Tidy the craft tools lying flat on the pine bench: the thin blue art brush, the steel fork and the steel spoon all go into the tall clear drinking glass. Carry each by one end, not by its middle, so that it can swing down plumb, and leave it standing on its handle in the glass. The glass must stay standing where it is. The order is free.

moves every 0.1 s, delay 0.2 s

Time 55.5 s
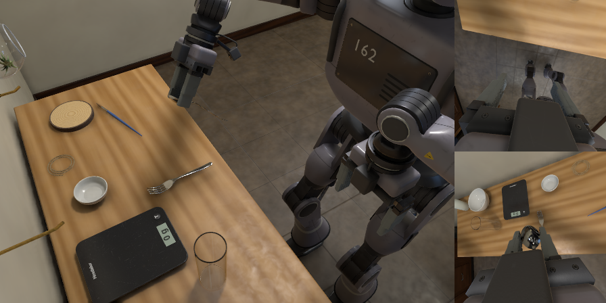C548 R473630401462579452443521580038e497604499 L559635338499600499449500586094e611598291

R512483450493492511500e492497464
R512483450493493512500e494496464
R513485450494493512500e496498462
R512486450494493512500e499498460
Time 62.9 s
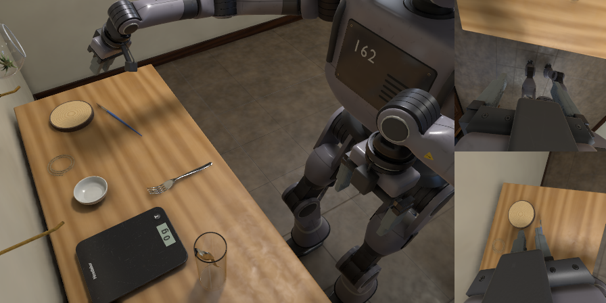C548 R407649462447582521557516581022e496615493 L559635338499600499449500586094e611598291

R488503512
R495501504
hold
hold
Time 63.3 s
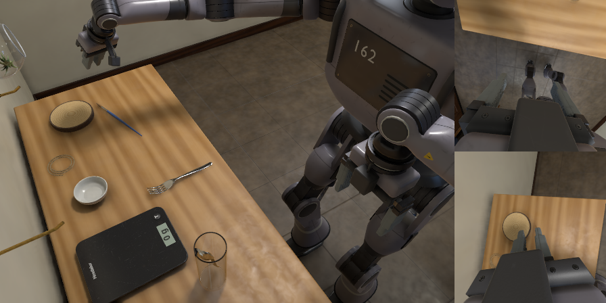C548 R400651470452584525564514576022e493612483 L559635338499600499449500586094e611598291

hold
R500503500 L500503500
R500509500e500507501 L500509500e500508500
R500516500e500514501 L500516500e500515500
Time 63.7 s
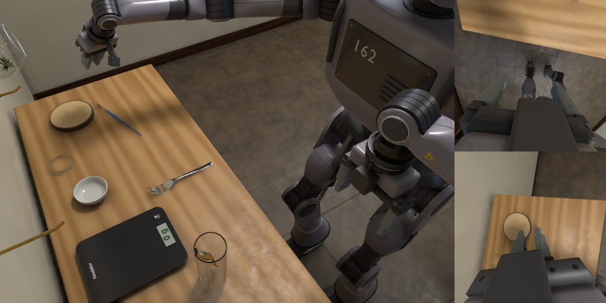C548 R400651470452584525564514576022e493612483 L559635338499600499449500586094e611598291

R500521500e500519500 L500521500e501519500
R500520499e500518500 L500520500e501518500
R500520499e500518500 L500520500e500519500
R500518500e500518500 L500518500e500518500
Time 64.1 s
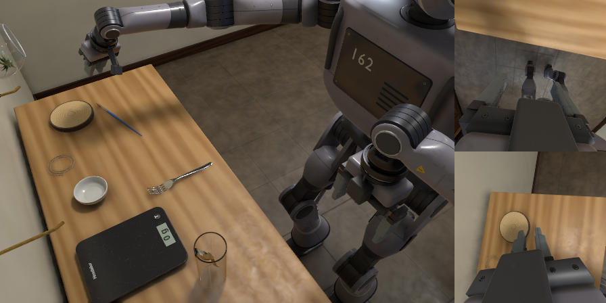C548 R400659470452584525564514576022e493618483 L559643338499600499449500586094e611604291

R500517501e500517500 L500516500e500517500
R500516500e500516500 L500515500e500516500
R500516500e500516500 L500516500e500516500
R500516500e500516500 L500516500e500516500
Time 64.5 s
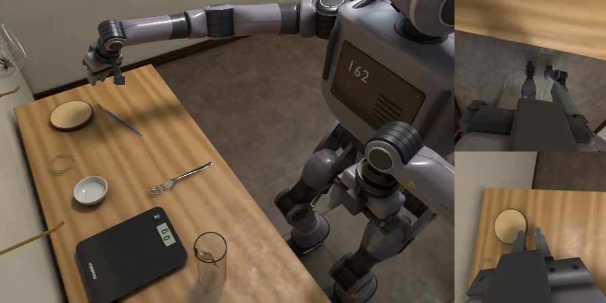C548 R400667470451584525564514576022e493626483 L559651338499600499449500586094e612612291

R500516500e500516500 L500516500e500516500
R500517500e500517500 L500517500e500516500
R500517500e500517500 L500517500e500517500
R500516500e500517500 L500516500e500517500
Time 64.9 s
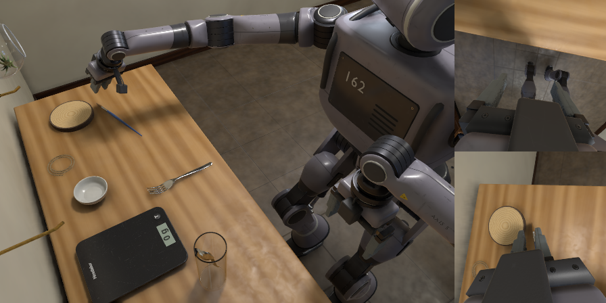C548 R400674470451584525564514576022e493633483 L559658338499600499449500586094e612619291

R500516500e500517500 L500516500e500517500
R500515500e500517500 L500515500e500517500
R500511500e499515500 L500511500e499515501
R500505500 L500505500
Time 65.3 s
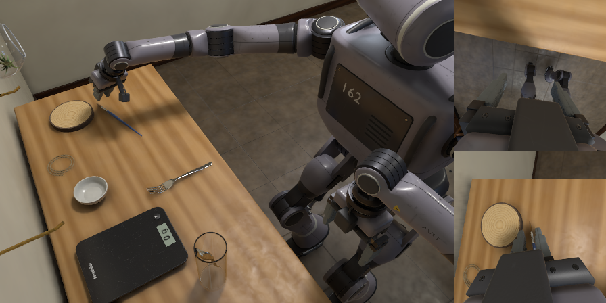C548 R400682470452584525564514576022e493641483 L559666338499600499449500586094e612627291

hold
L500500500
hold
hold
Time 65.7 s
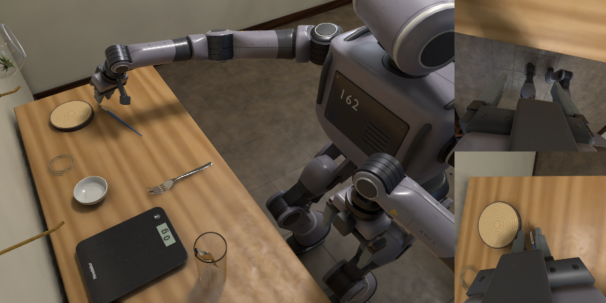C548 R400683470451584525563514576022e493644483 L559667338499600499449500586094e611630291

R499507498
R497513496
R498516497
R499514499
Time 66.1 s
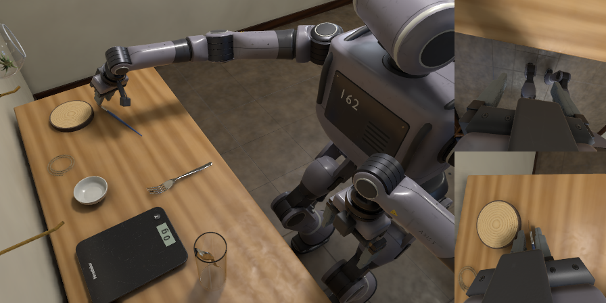C548 R399686469451584525563514576022e493645483 L559668338499600499449500586094e611630291

R500512500
R500509500
R500505500
hold
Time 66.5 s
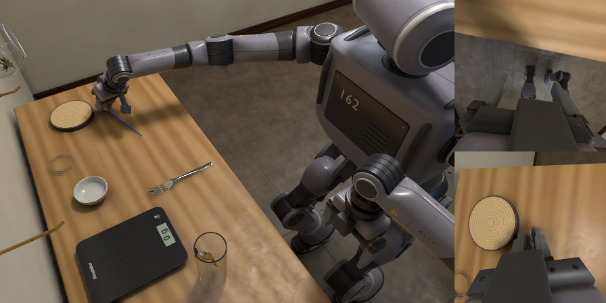C548 R399692468452584525564514576022e493647481 L559668338499600499449500586094e611630291

hold
R500503500
R500503500500500499478
hold
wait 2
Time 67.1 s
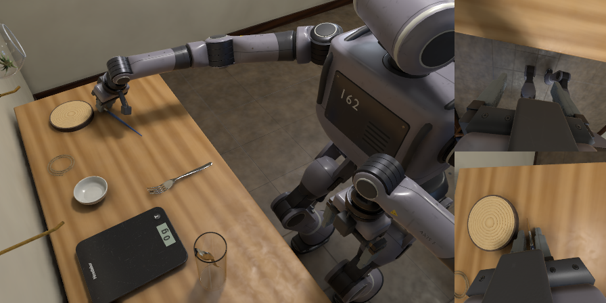C548 R399692468452584525564514576022e493648480 L559668338499600499449500586094e611630291

hold
R499502500
hold
hold
